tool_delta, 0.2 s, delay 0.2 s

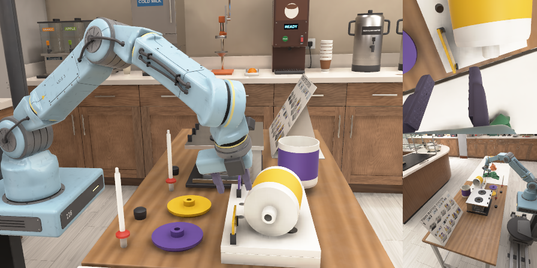R 79 306 730, 26 92 29, 95 -19 -23, 46. Base. Camera 477, -1 26 96, 100 3 0

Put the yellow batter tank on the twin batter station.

R545497508511467499500 B500500500
